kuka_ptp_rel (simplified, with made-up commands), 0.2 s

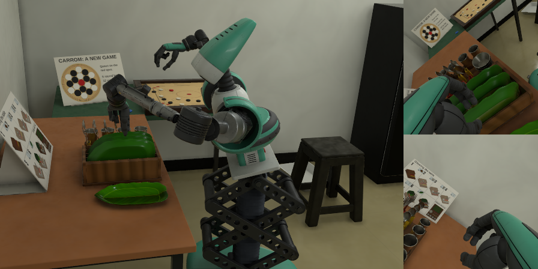R joints 26 66 61 139 91 -98 25, 366 -329 355, 46 7 -89, 87 16 46, 18, tips 15 30 125, 24 63 125, 6 63 125, -10 41 66, -22 39 60. L joints 137 58 -104 103 134 -73 -40, 480 145 221, -7 1 -100, -11 99 2, 26, tips 15 -26 124, 24 -67 125, 7 -67 125, -10 -40 66, -22 -39 60. Torso joints 131. Base. Camera 296 1702 816, -6 -93 -36, -100 5 4

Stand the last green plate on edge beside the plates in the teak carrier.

R: PTP_REL {A1 0.01, A2 0.12, A3 -0.05, A4 0.02, A5 0.02, A6 0.06, A7 0.10}
R: GRIP(17.9)
L: PTP_REL {A1 -5.17, A2 11.66, A3 1.18, A4 2.69, A5 1.71, A6 0.48, A7 -9.94}
L: GRIP(25.9)
